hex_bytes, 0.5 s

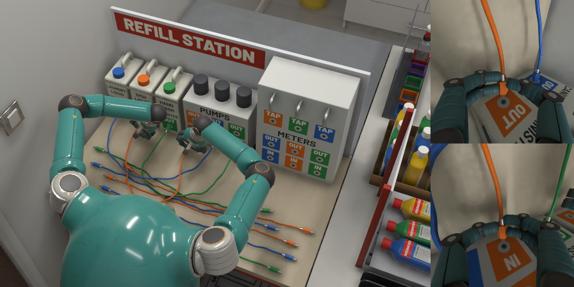R -154 1579 1301, -28 89 36, -84 -41 36, 7, tips 0 -13 130, 12 9 132, -12 13 132. L -359 1575 1393, -44 80 41, -70 -59 41, 7, tips 0 13 131, 12 -9 131, -12 -12 132. Base. Camera 1623, -3 77 64, 100 3 0

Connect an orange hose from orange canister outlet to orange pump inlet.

6B180383A80B84B7FEFF48008008008008008008008008006AD82582E80187A814FFF800800800800800800800800800800800800
